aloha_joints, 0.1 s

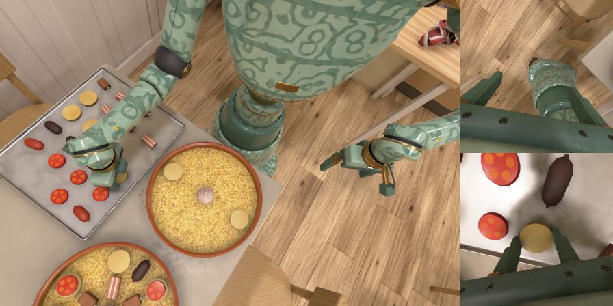R joints 13 8 24 84 145 117 24, 383 -417 770, 0 1 -100, -100 -4 0, 52. L joints 32 52 -60 128 87 -114 103, 301 217 890, 0 -1 -100, 0 -100 1, 110. Torso joints 401. Base. Camera 554 -181 1518, -36 10 -93, -12 98 15
[0.566, 0.902, -1.039, 2.240, 1.524, -1.990, 1.793, 1.00, 0.227, 0.140, 0.416, 1.463, 2.530, 2.039, 0.419, 0.47, 0.401, 0.000, 0.000, 0.000]

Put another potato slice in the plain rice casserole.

[0.566, 0.902, -1.039, 2.240, 1.524, -1.990, 1.793, 1.00, 0.226, 0.142, 0.412, 1.473, 2.527, 2.052, 0.416, 0.45, 0.401, 0.000, 0.000, 0.000]
